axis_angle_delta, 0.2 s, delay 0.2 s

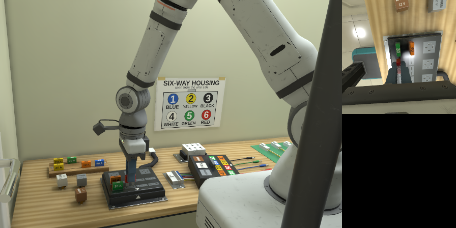R 359 310 71, 0 0 -100, 100 0 0, 8. Base. Camera -356 488 488, 89 -36 -30, -35 -93 7

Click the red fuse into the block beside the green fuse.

position: 0.0 -0.1 -0.6; gripper: 0.0
